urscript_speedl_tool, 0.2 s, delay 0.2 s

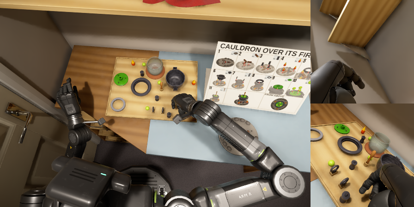R 56 853 306, -21 97 -9, -37 0 93, 16, tips 15 25 124, 15 69 126, 7 43 74, -10 40 66, -22 39 60. L -388 773 406, -25 24 94, 9 97 -23, 22, tips 15 -21 124, 15 -72 125, 7 -43 74, -10 -40 66, -22 -39 60. Base. Camera 927, -4 93 37, 100 4 0

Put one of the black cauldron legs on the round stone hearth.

speedl(in_tool([0.006, 0.004, 0.008, 0.00, 0.00, 0.00]), a=5) # right
rq_move(214) # right
set_thumb([0.000, 0.000, 0.000]) # right
set_index([0.000, 0.000, 0.000]) # right
set_middle([0.000, 0.000, 0.000]) # right
set_ring([0.000, 0.000, 0.000]) # right
set_little([0.000, 0.000, 0.000]) # right
speedl(in_tool([0.000, 0.000, 0.000, 0.00, 0.00, 0.00]), a=5) # left
rq_move(196) # left
set_thumb([0.000, 0.000, 0.000]) # left
set_index([0.000, 0.000, 0.000]) # left
set_middle([0.000, 0.000, 0.000]) # left
set_ring([0.000, 0.000, 0.000]) # left
set_little([0.000, 0.000, 0.000]) # left
set_base([0.000, 0.000, 0.00])
